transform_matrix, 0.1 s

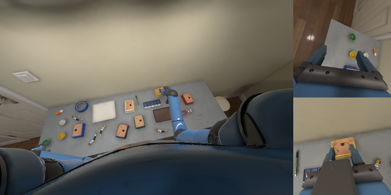R 610 -272 99, 70 4 -71, 5 -100 0, 49. L 230 629 174, 20 54 -82, 95 9 29, 94. Base. Head -11 60. Camera 96 -13 910, 49 -10 -87, -19 -98 0
right matrix: 0.708 0.053 0.704 0.610 0.036 -0.999 0.038 -0.272 0.705 -0.002 -0.709 0.099; gripper: 0.049
left matrix: -0.232 0.953 0.195 0.230 0.836 0.093 0.541 0.629 0.497 0.289 -0.818 0.174; gripper: 0.094
base: 0.000 0.000 0.000
head: -0.193 1.047

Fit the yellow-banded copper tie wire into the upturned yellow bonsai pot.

right matrix: 0.719 0.070 0.691 0.610 0.047 -0.998 0.053 -0.272 0.693 -0.006 -0.721 0.097; gripper: 0.048
head: -0.193 1.046
